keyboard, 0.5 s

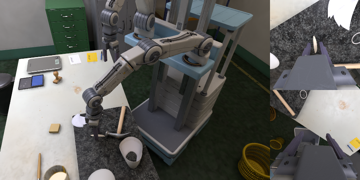R -98 582 867, 0 100 0, -72 0 69, 80. L -141 783 550, 0 100 0, 3 0 100, 30. Camera 815, 4 66 75, 100 -5 0

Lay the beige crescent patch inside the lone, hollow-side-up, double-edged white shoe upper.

L> x30
